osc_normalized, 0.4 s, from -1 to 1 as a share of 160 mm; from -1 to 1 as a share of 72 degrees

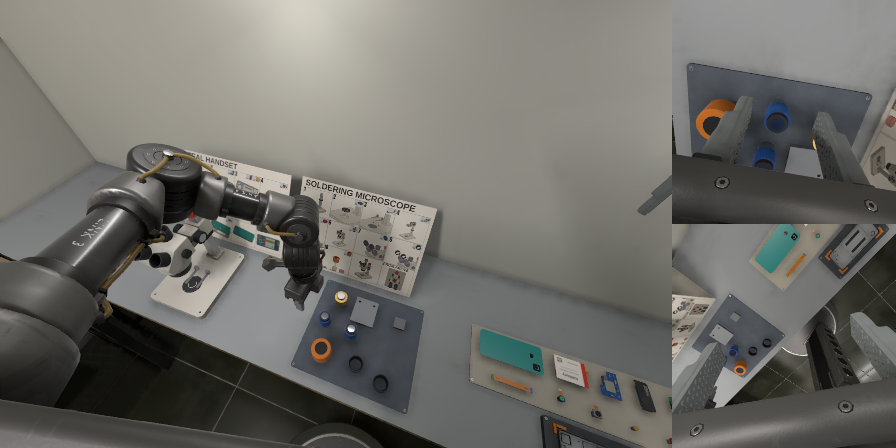R 391 -410 1371, 0 0 -100, -77 -64 0, 110. L 464 130 944, 1 4 -100, 96 -29 -1, 54. Base. Head 7 48. Camera 128 9 1628, 66 8 -75, 12 -99 0

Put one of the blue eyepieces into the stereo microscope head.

[0.000, 0.000, 0.000, 0.000, 0.000, 0.000, -1.00, -0.052, -0.237, -0.263, -0.018, 0.003, -0.004, 0.02, 0.000, 0.000, 0.000, 0.000, 0.000]
